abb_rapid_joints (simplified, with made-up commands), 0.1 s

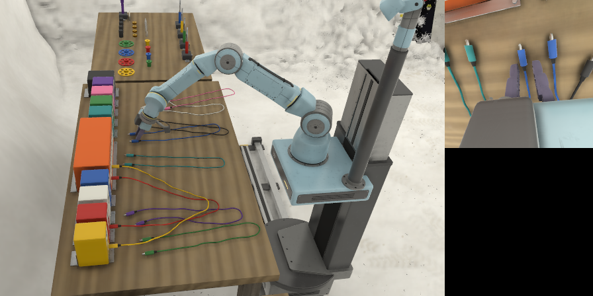R joints 23 57 12 77 -11 27 -25, 737 -169 35, 42 2 -91, 5 -100 0, 21. Torso joints 539. Base. Camera 719 1304 1138, -18 -77 -62, -98 17 7
MoveAbsJ [22.9,56.9,12.1,77.1,-10.6,26.9,-24.5], v10, fine, tool0;
g_MoveTo 20.8;
Set_torso [539.2];
Set_base [0.0,0.0,0.0];

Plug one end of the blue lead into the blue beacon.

MoveAbsJ [22.3,59.2,11.7,75.1,-10.3,25.7,-23.8], v150, fine, tool0;
g_MoveTo 21.4;
Set_base [0.1,0.3,0.0];
